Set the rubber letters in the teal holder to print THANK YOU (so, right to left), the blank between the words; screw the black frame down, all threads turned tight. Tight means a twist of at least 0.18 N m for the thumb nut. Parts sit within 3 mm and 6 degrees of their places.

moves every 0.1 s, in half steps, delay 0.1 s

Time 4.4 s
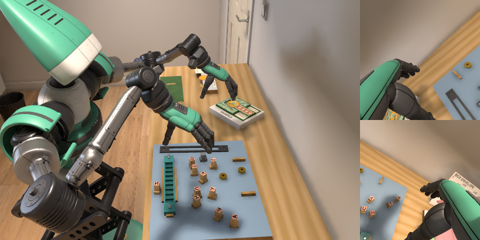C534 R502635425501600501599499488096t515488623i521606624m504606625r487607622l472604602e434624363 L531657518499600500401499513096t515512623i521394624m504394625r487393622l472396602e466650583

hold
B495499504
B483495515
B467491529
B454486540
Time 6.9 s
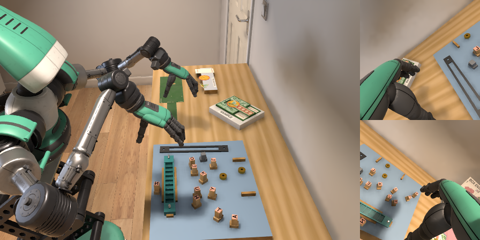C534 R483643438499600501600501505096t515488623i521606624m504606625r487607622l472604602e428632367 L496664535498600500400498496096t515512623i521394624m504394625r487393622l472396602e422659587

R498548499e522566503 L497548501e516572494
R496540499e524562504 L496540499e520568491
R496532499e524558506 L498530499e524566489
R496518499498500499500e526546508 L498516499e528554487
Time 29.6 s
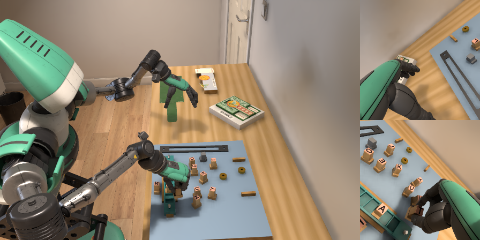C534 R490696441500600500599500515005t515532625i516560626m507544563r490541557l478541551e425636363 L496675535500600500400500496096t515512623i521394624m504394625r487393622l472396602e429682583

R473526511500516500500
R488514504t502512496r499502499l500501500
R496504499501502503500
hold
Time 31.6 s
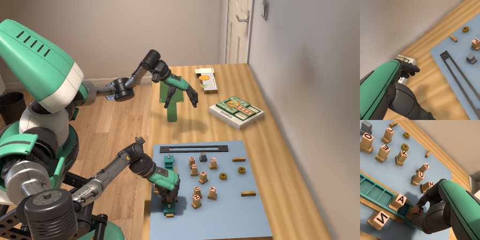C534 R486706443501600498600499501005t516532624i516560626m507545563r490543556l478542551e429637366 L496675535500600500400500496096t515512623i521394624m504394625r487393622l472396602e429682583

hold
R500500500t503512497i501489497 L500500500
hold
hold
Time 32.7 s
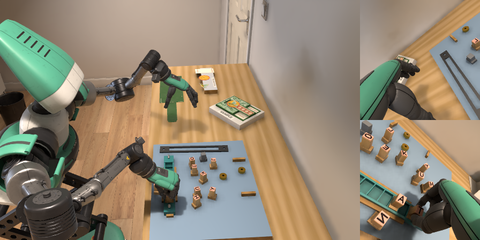C534 R486706443501600498600499501007t516531625i516562626m507545563r490543556l478542551e429637366 L496675535500600500400500496096t515512623i521394624m504394625r487393622l472396602e429682583

Rt500498500i499502500
Rt500498500i499502500
Rt500496500i499505500m500500501r500500501
Rt500495500i500506500m500500502r500499502l500500503
Ri500505499m500499507r500498506l501498505
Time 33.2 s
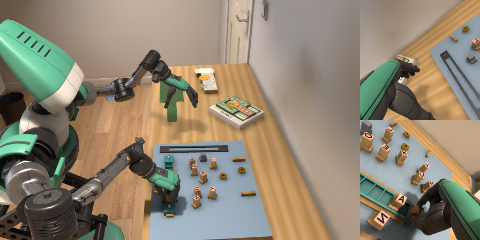C534 R486706443501600498600499501014t516527625i515567626m507545564r490543557l478542552e429637366 L496675535500600500400500496096t515512623i521394624m504394625r487393622l472396602e429682583

Rt499498499i500502499m500499504r500499503l501497504
Rm499499508r500498506l501498504
Rt499500500m499500502r500499505l500500503
R500498500m500500502
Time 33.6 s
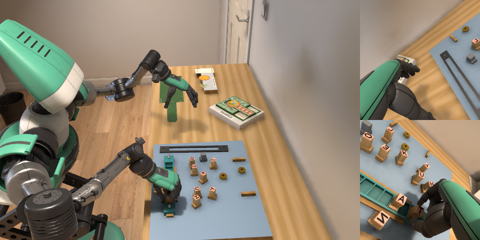C534 R486706443501600498600499501016t515525624i515569625m506543570r490541562l479539557e429637366 L496675535500600500400500496096t515512623i521394624m504394625r487393622l472396602e429682583

R498482499m500500502l500500502
R500460500m500500502r500500501
R516438498500490500500m500500502
R534430496500476500500m500500502
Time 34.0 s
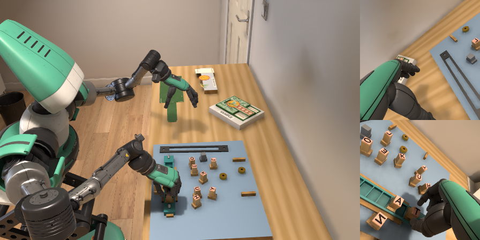C534 R486701443501600498600499501016t515525625i515569625m506543572r490540566l478539559e428636366 L496675535500600500400500496096t515512623i521394624m504394625r487393622l472396602e429682583

R560450492503458499500
R580482490503446499500e499508497
R585510486503444502500
R577520488502448501500
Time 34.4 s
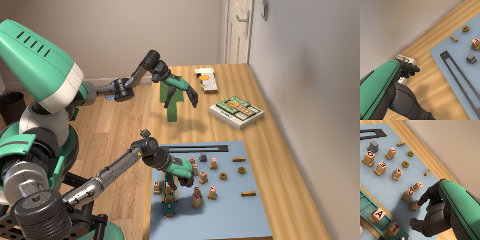C534 R499693441501600499595500531016t515525625i515569625m506543574r490540566l478539559e426636364 L496675535500600500400500496096t515512623i521394624m504394625r487393622l472396602e429682583

R555528493503462499500
R533532497501478498500
R513524499501490498500
hold
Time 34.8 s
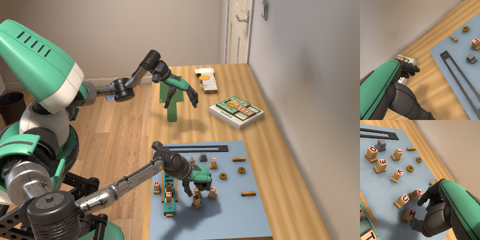C534 R509699440500600500585500553016t515525625i515569625m506543574r490540566l478539559e430640366 L496675535500600500400500496096t515512623i521394624m504394625r487393622l472396602e429682583

hold
R500500500
hold
R500508500
R498524499500498500500
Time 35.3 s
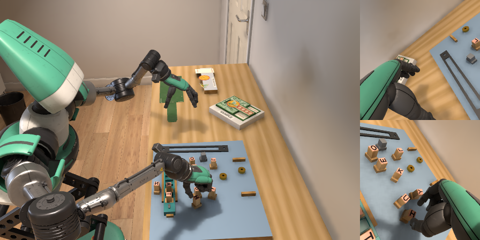C534 R509699440500600500585500553016t515525625i515569625m506543574r490540566l478539559e430640366 L496675535500600500400500496096t515512623i521394624m504394625r487393622l472396602e429682583

R498538499499496502500
R498538499
R500528500
R499514502
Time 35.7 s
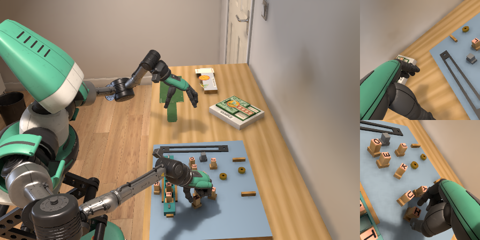C534 R509705440499600500584501554016t515525625i515569625m506543574r490540566l478539559e431642366 L496675535500600500400500496096t515512623i521394624m504394625r487393622l472396602e429682583

Re500496500
hold
hold
Rt500502500i500499500
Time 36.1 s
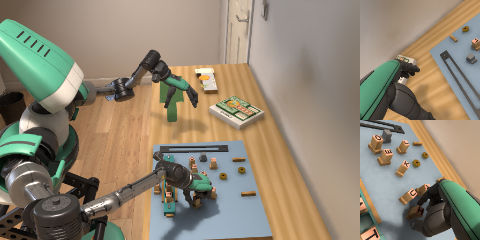C534 R509707440500600500584500554016t515525625i515569625m506543574r490540566l478539559e431642367 L496675535500600500400500496096t515512623i521394624m504394625r487393622l472396602e429682583

Rt500506500i500496500
hold
Rt500505500i500495500
Rt500505500i500495500
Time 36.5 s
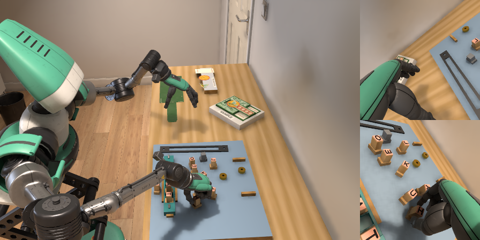C534 R509707440500600500584500554009t515530625i515566625m506543574r490540566l478539559e431642367 L496675535500600500400500496096t515512623i521394624m504394625r487393622l472396602e429682584

Rt500505500i500495500
Rt500505500i501495500
Rt500504499i500496499
Rt500508497i501492497m500500498r500500498l501500498
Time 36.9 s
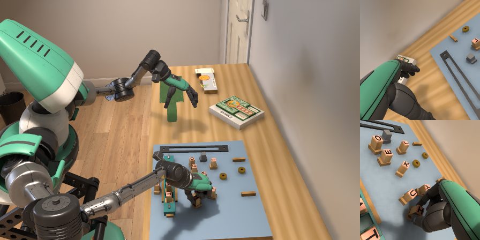C534 R509707440500600500584500554005t515533625i515563626m506543574r490540566l478539559e431642367 L496675535500600500400500496096t515512623i521394624m504394625r487393622l472396602e429682584

Rt501510496i502490496m500500497r500500497
R500498500m500500497l501501497
R498480499t501511497i501490498m500500497r500500497
R496456502500504500500m500500497r500500497l501500498
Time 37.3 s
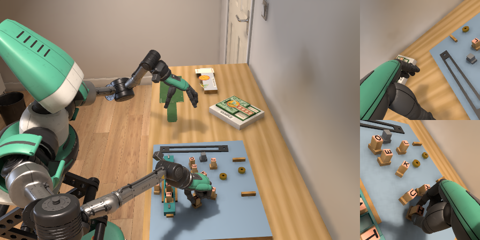C534 R509707440500600500584501554004t515534624i516562625m506543571r490540563l479540557e431642367 L496675535500600500400500496096t515512623i521394624m504394625r487393622l472396602e429682584

R480436509501514498500i501489497m500500497l500500498
R459432516500526500500m500500497r500500497l500500498e479466496
R441446521500536500500
R433468523499544502500m500500497r500501497l500501498
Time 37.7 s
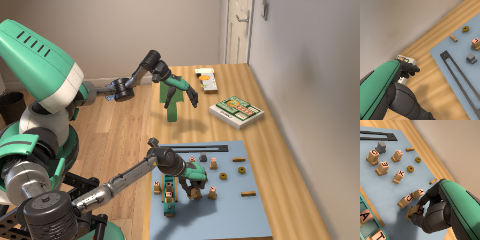C534 R503695442500600500590500544004t515534624i515562626m507543567r490540560l479540554e428638365 L496675535500600500400500496096t515512623i521394624m504394625r487393622l472396602e429682583

R431484525500546500500
R436490525500544500500m500500497r500501498l500501498
R444498523499536502500
R455504518501528503500
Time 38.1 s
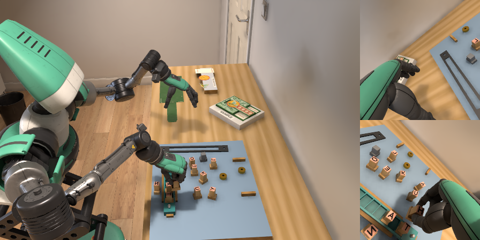C534 R489692447501600500599499512004t515534624i515562626m507543564r490541557l478541552e427632367 L496675535500600500400500496096t515512623i521394624m504394625r487393622l472396602e429682583

R472506510501518503500t502511497m500501499r500501499
hold
hold
hold
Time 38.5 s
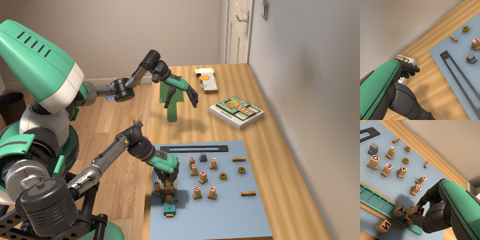C534 R485693448500600500600500503005t515533625i515562626m507544563r490542556l478541551e429631368 L496675535500600500400500496096t515512623i521394624m504394625r487393622l472396602e429682583

R500502500500502500500e501494503
R499508502503504499500e501496503
R499522502e503500502
R497538501e509512501
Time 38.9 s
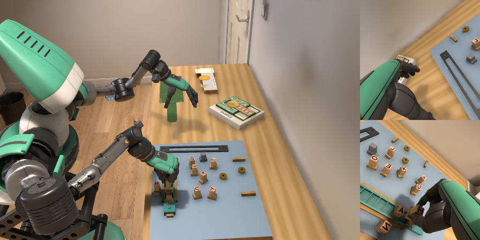C534 R485694449500600501600500502005t515533625i515562626m507544563r490542556l478541551e429631369 L496675535500600500400500496096t515512623i521394624m504394625r487393622l472396602e429682583

R500540500e511512502
R498538499
R500524500
hold
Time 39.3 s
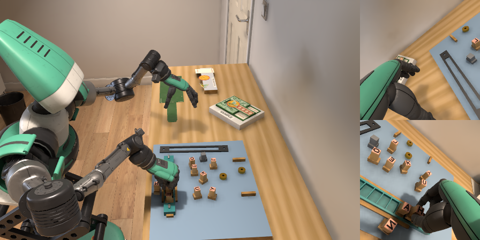C534 R485702448500600501600500502005t515533625i515562626m507544563r490542556l478541551e430633369 L496676535500600500400500496096t515512623i521394624m504394625r487393622l472396602e429682583

hold
hold
R499500502498498496500
R499504502494496494500
R499506502
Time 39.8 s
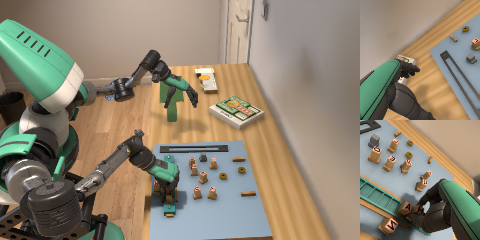C534 R485702449502600500600498503005t515533625i515562626m507544563r490542556l478541551e431633370 L496675535500600500400500496096t515512623i521394624m504394625r487393622l472396602e429682583

R500508500497498498500
R500508500
R498508499
R500508500
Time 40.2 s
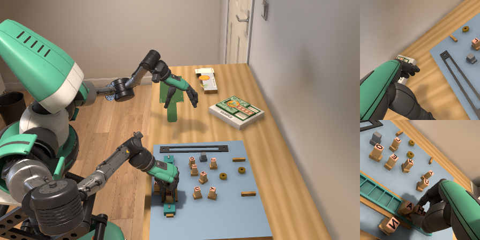C534 R485704449503600498600497504005t515533625i515562626m507544563r490542556l478541551e432633370 L496675535500600500400500496096t515512623i521394624m504394625r487393622l472396602e429682583

R500508500
R500508500
R500508500
R500508500
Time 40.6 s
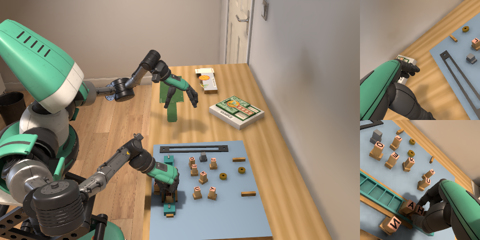C534 R486706449503600498600497504005t515533625i515561625m507544563r490542556l478541551e433634370 L496675535500600500400500496096t515512623i521394624m504394625r487393622l472396602e429682583

hold
R500498500
hold
hold
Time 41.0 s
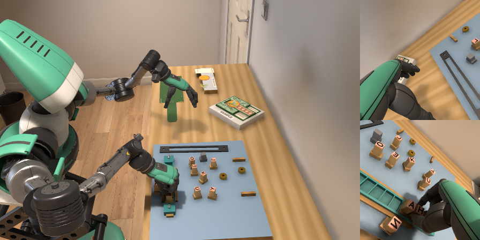C534 R485706449503600498600497504005t515533625i515561625m507544563r490542556l478541551e433634370 L496675535500600500400500496096t515512623i521394624m504394625r487393622l472396602e429682583

hold
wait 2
R498500499t500506499i501495499
Rt500501500i500499500
Rt500499500i500501500
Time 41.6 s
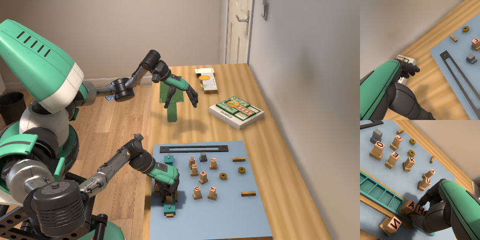C534 R486706449503600498600497504005t515533625i515562626m507544563r490542556l478541551e433634370 L496675535500600500400500496096t515512623i521394624m504394625r487393622l472396602e429682583

R500500500t500498500i500501500
Rt500498500i500502500
Rt500497500i499503500
Rt500494500i499505500m500500503r500499503l500499502
Rm500499504l501497503
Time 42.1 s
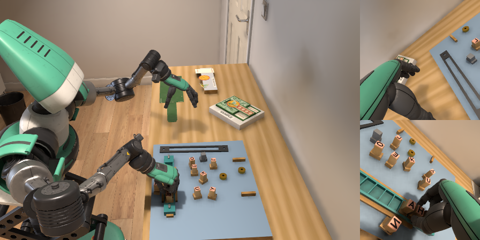C534 R485706449503600498600497504010t515530625i515565626m507544563r490542556l478541551e432635370 L496675535500600500400500496096t515512623i521394624m504394625r487393622l472396602e429682583

Rm500499508r500497504l501498505
Rr500499506l500500504
Rl500500503
Ri501499499m499500502
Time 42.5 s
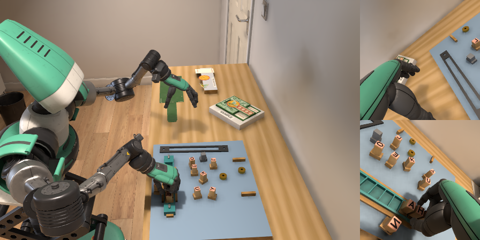C534 R485706449503600498600497504016t515525625i514569626m507543571r490540563l478539557e432635370 L496675535500600500400500496096t515512623i521394624m504394625r487393622l472396602e429682583

Rm499500502r500500502l500500502
Rm500500502r500500502
R500484500m500500502 L491496506500502500500
R500460500l501500501 L477490521500506500500e474482533
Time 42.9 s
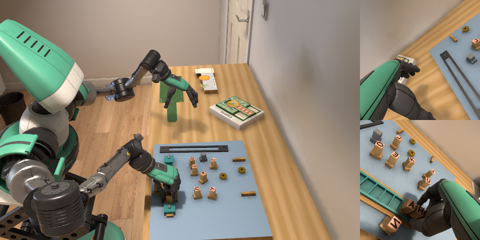C534 R485706449503600498600497504016t515525625i516568625m506543573r490540566l478539559e432635370 L496675535500600500400500497096t515512623i521394624m504394625r487393622l472396602e429682583

R507438514500498500500 L459482540500512500500e446462560
R520430542500492500500 L441474557500516500500e421454573
R536444573502488501500 L430470567500518500500e407462569
R550474595501484503500 L427472572500520500500
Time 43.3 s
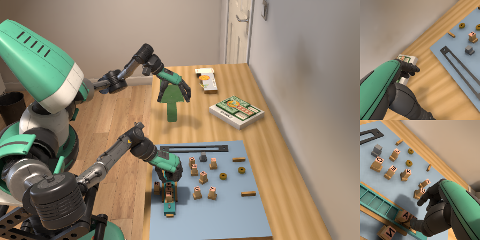C534 R489693456503600499600497509016t515525625i516568625m506543574r490540566l479539559e434628375 L485671545500600500400500507096t515512623i521394624m504394625r487393622l472396602e415674596

R557500607501482503500 L432474568500518500500
R560506609502482501500e563496594 L439474560500518500500
R556510604503482502500e554502590 L449478548502514501500
R550514595502484501500 L461484534502510501500
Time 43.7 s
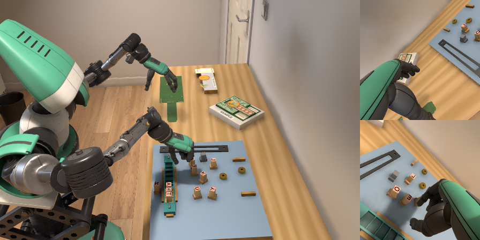C534 R499693475501600499598499519016t515525625i516568625m506543574r490540566l479539559e444627389 L473667556500600500402500518096t515512623i521394624m504394625r487393622l472396602e399669603

R540524574502488501500 L474490521499506502500e483512501
R526534548503492499500 L489496510499504502500
R513532520
hold
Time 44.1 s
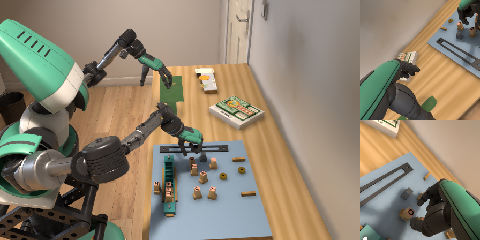C534 R506698488499600500596501527016t515525625i516568625m506543574r490540566l479539559e452630403 L469665560500600500402500522096t515512623i521394624m504394625r487393622l472396602e394670604

R500502500
hold
hold
R501518498
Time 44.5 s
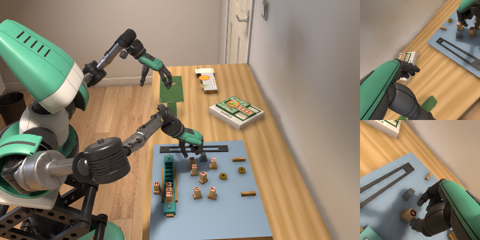C534 R506699489500600500596500527016t515525625i516568625m506543574r490540566l479539559e453631404 L469665560500600500402500522096t515512623i521394624m504394625r487393622l472396602e394670604

R503534499498498499500
R501540498
R500530500500500500500
R498518499
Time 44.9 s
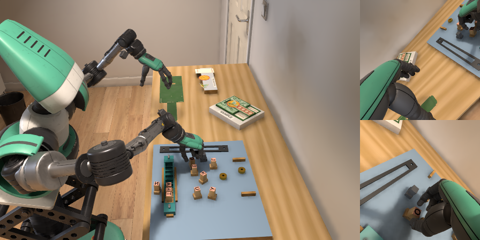C534 R507706489500600500596500528016t515525625i516568625m506543574r490540566l479539559e454634404 L469665560500600500402500522096t515512623i521394624m504394625r487393622l472396602e394670604

R500508500
R500500500
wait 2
Rt500507499i500497500
hold
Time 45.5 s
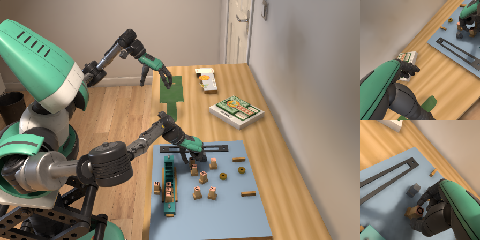C534 R507707489500600500596500527016t515525625i516568625m506543574r490540566l479539559e454635404 L469665560500600500402500522096t515512623i521394624m504394625r487393622l472396602e394670604

hold
Rt500504500i500497500
Ri500497500
Rt500503500i500497500
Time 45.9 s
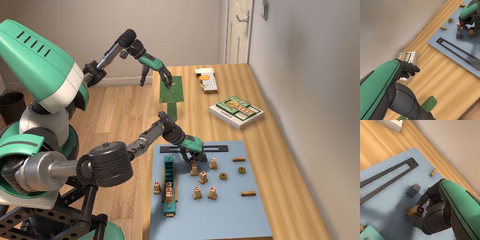C534 R507707489500600500596500527007t515532624i516565625m506543574r490540566l479539559e454635404 L469665560500600500402500522096t515512623i521394624m504394625r487393622l472396602e394670604

Rt500502500i500499500
Rt500503499i500497499r500500499
Rt501507498i501493498m500500498r500500497l500500498
Rt501509497i501491497m500500497
R496490499500492500500m500500497r500500497l501500497e497490498
R489472498500482500500m500500497r500500497
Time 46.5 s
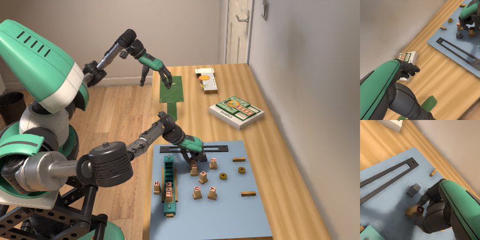C534 R507707489500600500596500527004t515534624i516563625m506543572r490540564l479539558e454635404 L469665560500600500402500522096t515512623i521394624m504394625r487393622l472396602e394670604

R478464493500464500500i501492498m500500497r500500497l501500498
R466472490500444500500m500500497r500500497l500500498
R460484488500430500500m500500497r500500497l500500498
R457486489501426498500e481516445
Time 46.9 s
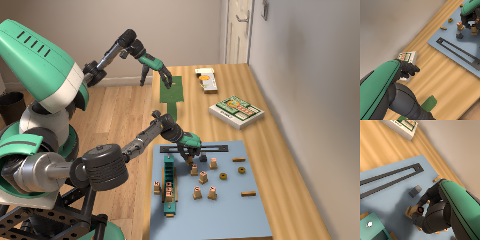C534 R503702488500600500587500549004t515534624i516563625m506543569r491540561l479539555e451633398 L469665560500600500402500522096t515512623i521394624m504394625r487393622l472396602e394670604

R457488489501426498500m500500497r500501497l500501498e485522454
R456490490501426498500e489534459 L499498502
R459498490500430500500e495540471
R465500491500438500500m500501498r499501499l500501498e499540480
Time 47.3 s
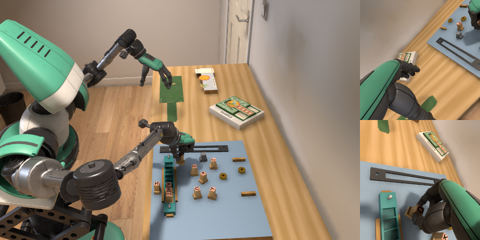C534 R493700485501600500546499589004t515534624i516563625m506543565r491540557l479540553e448640387 L469665560500600500402500522096t515512623i521394624m504394625r487393622l472396602e394670604

R469502492499444502500e502536489
R471502493499450502500e505534496
R474502492500456500500t500508498m500501499r500502499e504526498
R478504493502464501500e503518499
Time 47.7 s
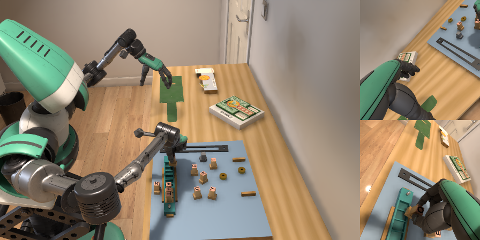C534 R487700484501600500514500599004t515534624i516563625m506544563r490541557l478541551e448645385 L469665560500600500402500522096t515512623i521394624m504394625r487393622l472396602e393670604

R486500496500474500500e503510502
hold
hold
hold
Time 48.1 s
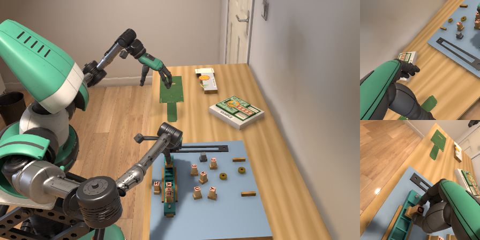C534 R484700483501600500495500600005t515534624i516563625m506545563r490543556l478541551e449648385 L469665560500600500402500522096t515512623i521394624m504394625r487393622l472396602e394670604

hold
hold
R500504500501502503500
R501508498499504504500
R501510498
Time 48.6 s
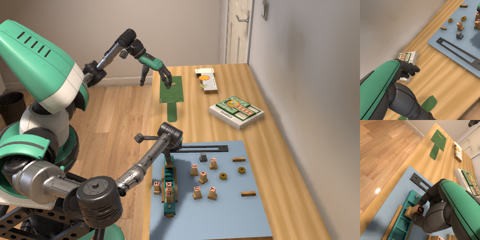C534 R484701483499600500496500600005t515534624i516563625m506545563r490543556l478541551e449648385 L469665560500600500402500522096t515512623i521394624m504394625r487393622l472396602e394670604

R500510500
R500510500
R500510500
R500510500
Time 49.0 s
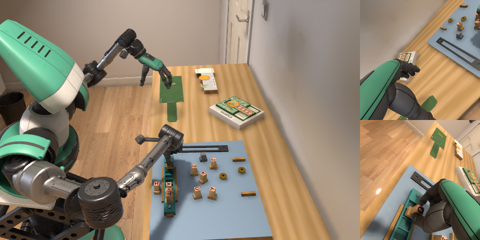C534 R484703483498600500497500600005t515534624i516563625m506545563r490543556l478541551e449649385 L469665560500600500402500522096t515512623i521394624m504394625r487393622l472396602e394670604

R498510499
R498510499
R500496500
hold
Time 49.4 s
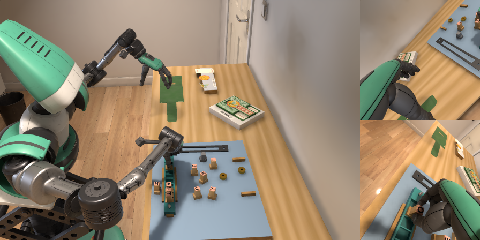C534 R484705483499600500497500600005t515534624i516563625m506545563r490543556l478541551e449650385 L469665560500600500402500522096t515512623i521394624m504394625r487393622l472396602e394670604

hold
hold
hold
hold
